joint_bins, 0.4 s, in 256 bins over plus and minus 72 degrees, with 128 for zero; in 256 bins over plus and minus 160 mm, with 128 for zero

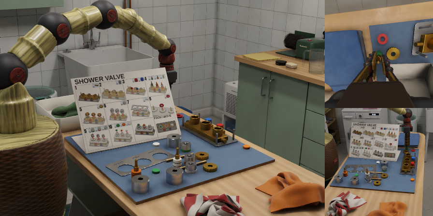R joints -23 57 15 49 0 59 20, 765 312 68, 0 -1 -100, 5 -100 1, 14. Torso joints 329. Base. Camera -146 -1507 755, 42 85 -32, 90 -44 1

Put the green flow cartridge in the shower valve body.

130 129 121 121 128 141 127 14 128 128 128 128
